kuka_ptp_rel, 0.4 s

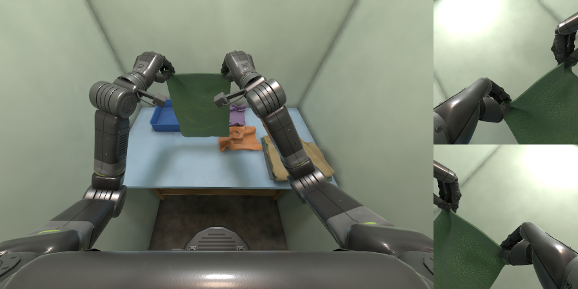R joints 44 12 -32 117 2 -62 28, 562 -30 426, 75 25 -61, 58 20 79, 0, tips 15 41 125, 22 52 126, 4 52 125, -12 47 122, -28 49 109. L joints 35 20 -11 120 22 -59 12, 564 162 424, 75 -23 -62, -59 18 -79, 0, tips 14 -47 121, 23 -55 126, 3 -55 125, -13 -48 122, -28 -50 109. Torso joints 380. Base. Head 0 52. Camera 68 0 666, 61 0 -79, 0 -100 0

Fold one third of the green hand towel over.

R: PTP_REL {A1 8.56, A2 -0.05, A3 -10.45, A4 -8.40, A5 -1.88, A6 2.88, A7 10.22}
L: PTP_REL {A1 0.11, A2 4.58, A3 3.86, A4 -4.59, A5 5.50, A6 3.90, A7 -2.63}
